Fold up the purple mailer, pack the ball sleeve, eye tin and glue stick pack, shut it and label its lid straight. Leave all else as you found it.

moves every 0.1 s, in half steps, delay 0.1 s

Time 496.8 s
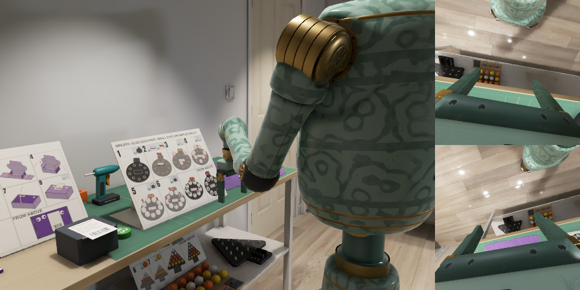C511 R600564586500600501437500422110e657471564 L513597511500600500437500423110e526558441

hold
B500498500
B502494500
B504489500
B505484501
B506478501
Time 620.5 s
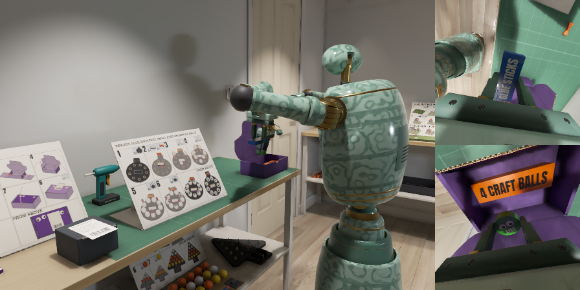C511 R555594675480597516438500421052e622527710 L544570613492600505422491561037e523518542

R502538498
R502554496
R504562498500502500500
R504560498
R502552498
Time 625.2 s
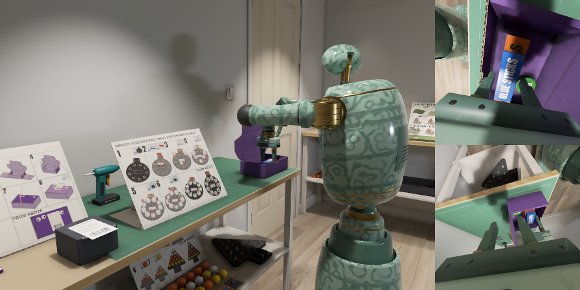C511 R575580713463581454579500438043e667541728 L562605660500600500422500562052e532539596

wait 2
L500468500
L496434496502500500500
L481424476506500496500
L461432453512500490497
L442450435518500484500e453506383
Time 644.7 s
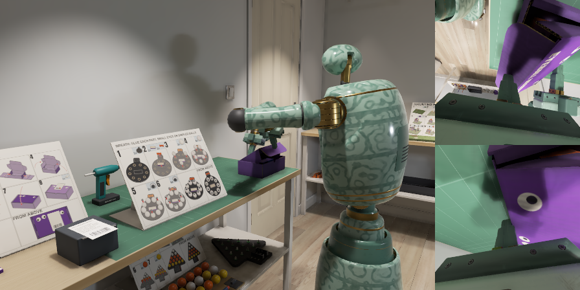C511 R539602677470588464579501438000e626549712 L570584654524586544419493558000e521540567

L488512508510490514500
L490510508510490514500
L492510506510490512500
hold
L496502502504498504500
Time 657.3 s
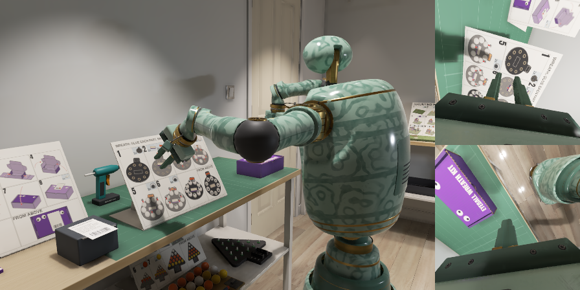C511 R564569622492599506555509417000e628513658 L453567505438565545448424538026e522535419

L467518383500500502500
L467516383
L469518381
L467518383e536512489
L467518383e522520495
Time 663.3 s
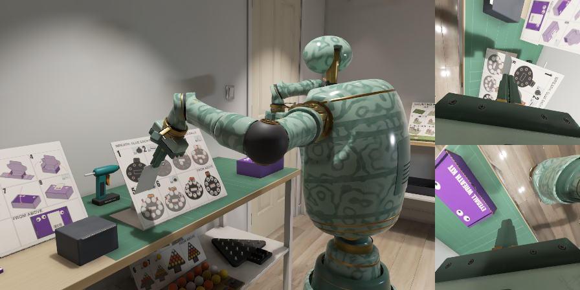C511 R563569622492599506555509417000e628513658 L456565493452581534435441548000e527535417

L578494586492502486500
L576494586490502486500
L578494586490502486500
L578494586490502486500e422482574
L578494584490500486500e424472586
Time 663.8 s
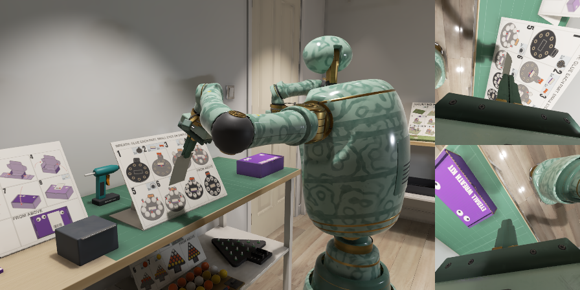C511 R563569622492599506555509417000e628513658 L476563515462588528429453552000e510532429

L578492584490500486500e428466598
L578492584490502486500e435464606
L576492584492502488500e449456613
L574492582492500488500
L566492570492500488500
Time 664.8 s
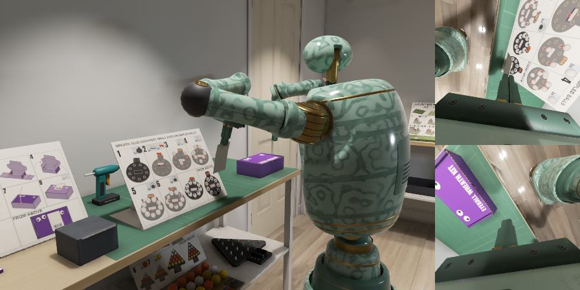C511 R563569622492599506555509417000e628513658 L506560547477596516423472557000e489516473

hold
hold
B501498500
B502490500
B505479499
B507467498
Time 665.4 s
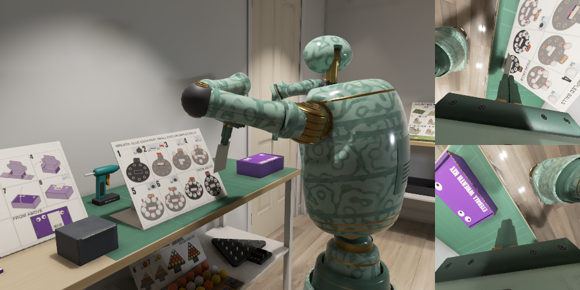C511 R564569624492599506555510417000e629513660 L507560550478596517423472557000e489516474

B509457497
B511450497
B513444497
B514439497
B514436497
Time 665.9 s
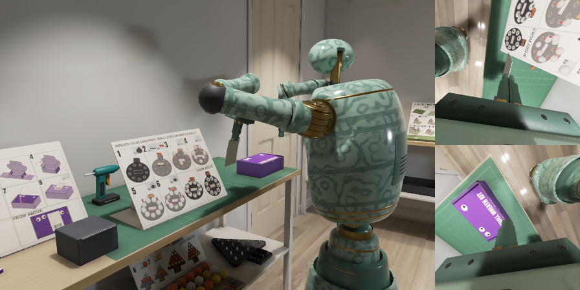C511 R576569649492599506554509416000e640513682 L518560576478596517424472558000e499516498

B514436497
B514438497
B513442497
B512448497
B510457497
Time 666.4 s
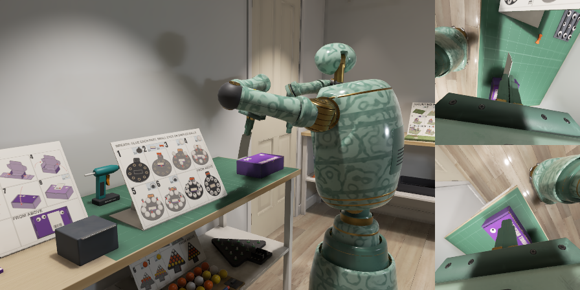C511 R592570681492600506553509415000e656513714 L532560608478596517424472559000e513516531

B507466498
B505477499
B503489499
hold
L498500496
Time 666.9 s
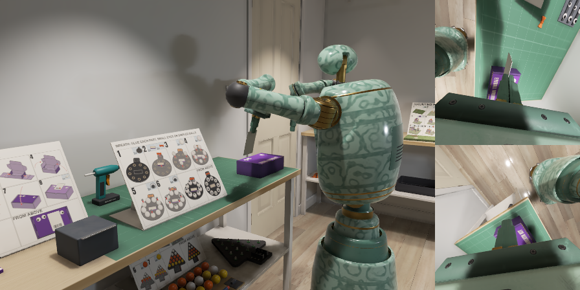C511 R598570694492600506552509415000e664513728 L538560621478596517425472560000e519516547

hold
hold
hold
hold
hold
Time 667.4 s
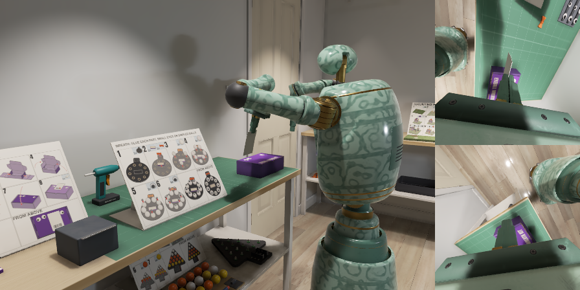C511 R598569693492599506552509415000e664513728 L538560621478596517425472560000e519516547

hold
R480510500490492510500 L513508528506500508500
R458522497475484521500 L525518559514500516500
R444530499465478529500 L536526583517500522500
R434532498461472535500 L542530597521500527500
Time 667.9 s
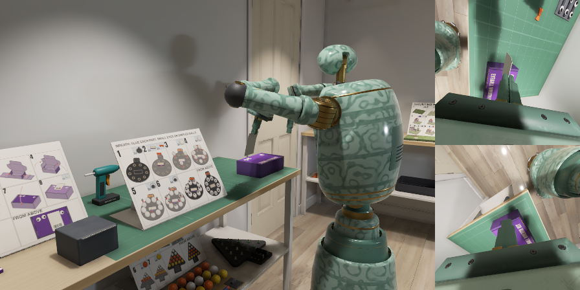C511 R592572693483598493558505419000e665518730 L541563629470593523427463557000e518515553

R430534498459470537500 L546532601523502529500
R432532498459472537500 L546532601525502529500e527508629
R442526499465478533500 L546530601525502529500e539516629
R456520499473484527500 L546528599523502529500e551518625
R476510497484490516500 L540524585521502525500e552518603
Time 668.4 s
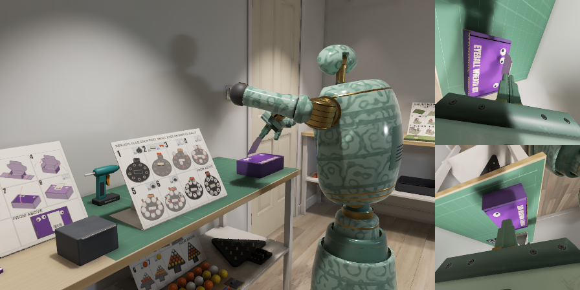C511 R575581692462581455576499435000e667537731 L553572657448575541441434547000e524516587

R492502498 L532516565518502518500e544516575
R500498498500500502500 L519508534510500510500
R500498498 L506502510
hold
L500500498502502500500
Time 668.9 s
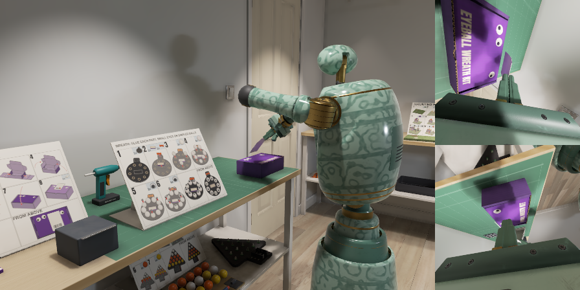C511 R573581692460577450578500437000e667541731 L559575668440565547450424540000e533519604

hold
hold
L500512500500498500500
L500526500500496500500
L502528500
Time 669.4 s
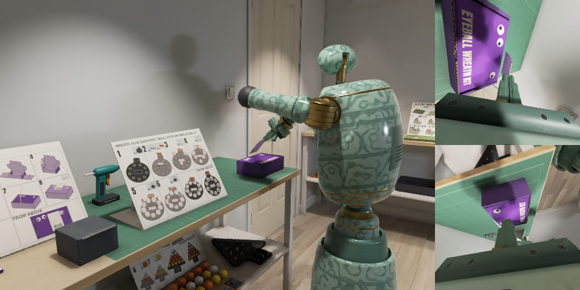C511 R573581692460577450578500437000e667541731 L558577668440564548450423540000e533520604

L502522498
L504516496
R500500498 L506514494
R492504492 L514520488
R484506484 L520526484
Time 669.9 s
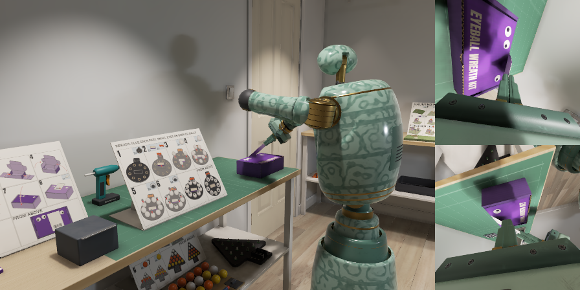C511 R573582692460577450578500437000e667541731 L559583667440564547449423539000e534523606

R477510477 L520534482
R471512475500498500500 L518540484
R469514475 L514538488498500500500
R469514475 L510532492
R475510477 L506524496
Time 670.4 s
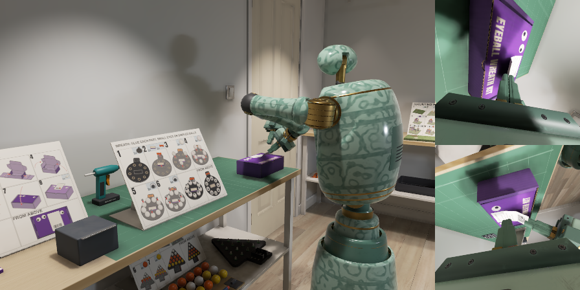C511 R565585686461577449579499438000e658543730 L564592664440564547449424540000e537528610

R482506482 L504516498
R490504490500498502500 L502506498
hold
hold
hold
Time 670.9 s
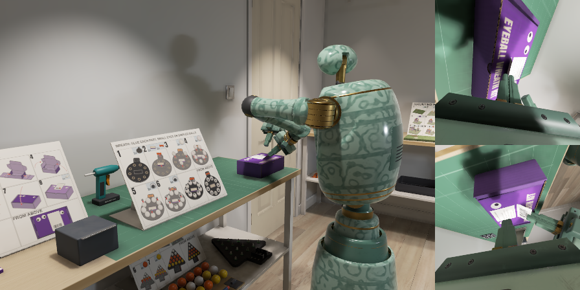C511 R562587683461576449579500439000e653544729 L565595664440565547449424540000e537530611

R502498498
R498502496
R484518480e480500496
R473536463e464510489
R473544463
R479546471500502500500
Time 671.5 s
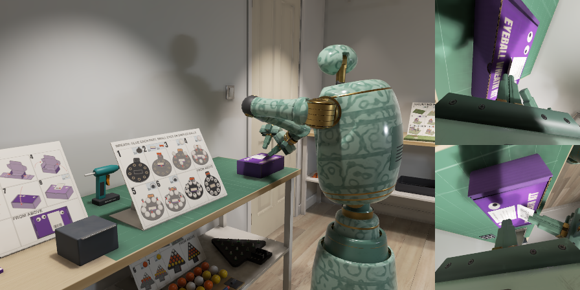C511 R559591679461576449579500439000e649545728 L565595664440565547449424540000e537530611

R488536484
R498522494 L500500500500500500510
R502510498502500500500 L500500500500500500509
hold
hold
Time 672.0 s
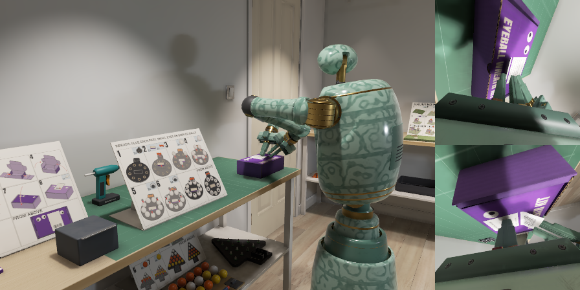C511 R555598675460576449579500438000e646549726 L565595664440565547449424540008e537530611

L502500500500500500506
hold
L502498498
L508498490496500494500
L518498484492500488500
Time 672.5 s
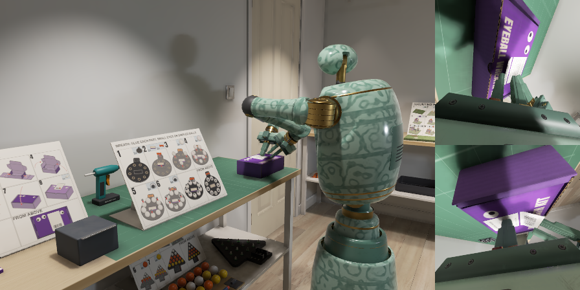C511 R555598675460576449579501438000e646549726 L565595663440565547449424540014e537530611

L520498484490500486500
L514498486490500488496e492504492
L496498496
L476502507500500500486
L460502515502500504500
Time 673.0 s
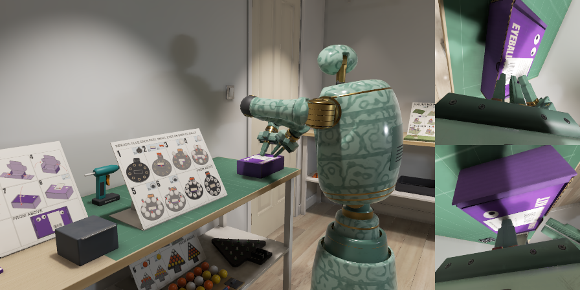C511 R555598675460576449579501438000e646550726 L568595660447573542442432545010e535530609

L454504515504500506500
L466512511
L480520508
L490520506
L494516504
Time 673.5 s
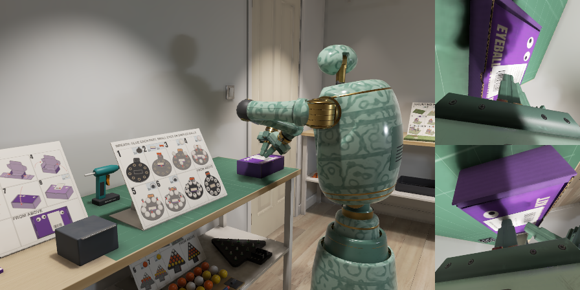C511 R555598675460576450579501438000e646550726 L559598664444571543444429544000e531534604

L498510502
hold
hold
L498508502
R500508500 L498506500
R492508508 L504506496
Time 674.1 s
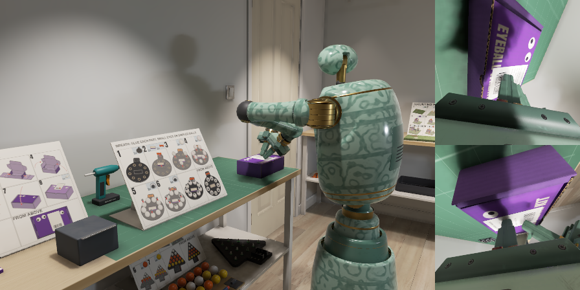C511 R556598675460576450579501438000e646550726 L558599664444570544445429543000e531536604

R484508514 L510506490
R476506519 L518508486
R475506521 L520506484
R473508521 L520508484498500498500
R478508519 L518508484
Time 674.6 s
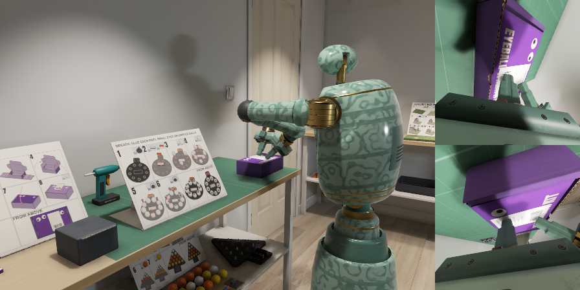C511 R551598678461576449579500439000e643550725 L561599662444570544445428543000e532535605

R486508514 L512506490
hold
R496508504
hold
R498504504500500500510 L504500496498500498510
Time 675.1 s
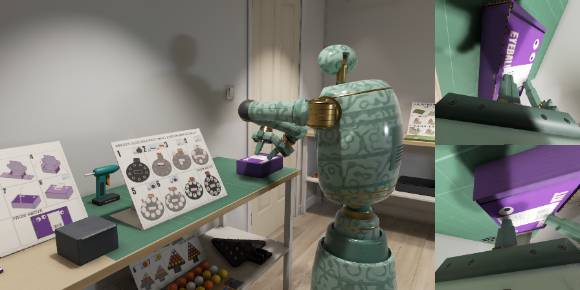C511 R549598680461576449579500439000e641550724 L563599660443570544445428543000e533535607

R504478504502500500500 L502474490498500496500
R516450506504500496514 L495452478496500490517
R552436511512500490500 L471440455495502478500
R588444516520500484514 L454444423493504466514e422486352
R604450520524500481500 L444450409493506460500
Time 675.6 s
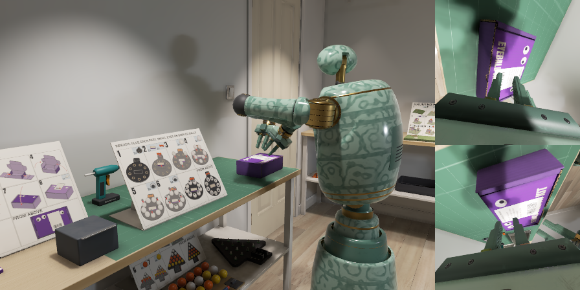C511 R556588683464581454579500438037e644544727 L559589653452577542438436546036e527528598

R605452523525500479514 L442454407493506458514
R607452525525498479500e560434509 L442452409491504460500
R605454525525498479508e560438505 L444452411491504462509
R592460520520498480500e548454501 L454458423493504466500
R570468514514498484500e536466499 L463466441495504474500
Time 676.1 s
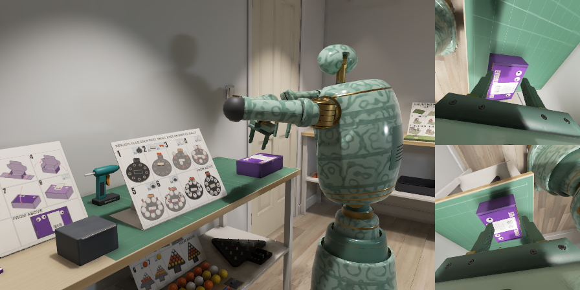C511 R584575689478594475578501438060e661527731 L543576629485592537422466552060e517528548

R540482509508500490500 L479480467498502484500
hold
hold
hold
R502500500
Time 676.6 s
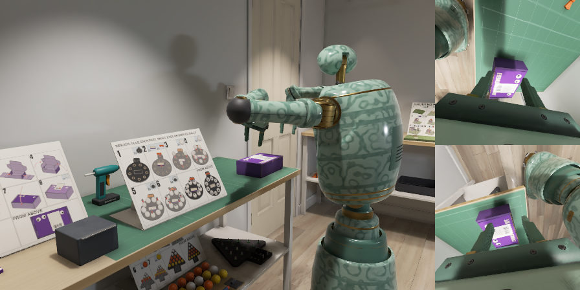C511 R591572690484597480578500438060e666522730 L540573623495593536420475554060e520528534

hold
hold
hold
hold
hold
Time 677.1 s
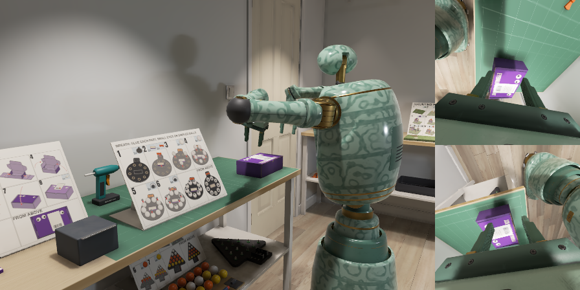C511 R591572690484597480579500438060e666522730 L540573623495593536420475554060e520528534

hold
hold
hold
hold
hold
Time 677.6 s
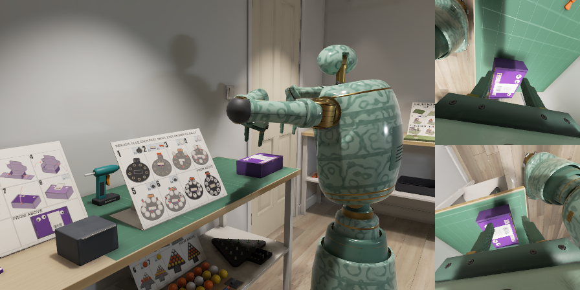C511 R591572690484597480579500438060e666522730 L540573623495593536420475554060e520528534

done
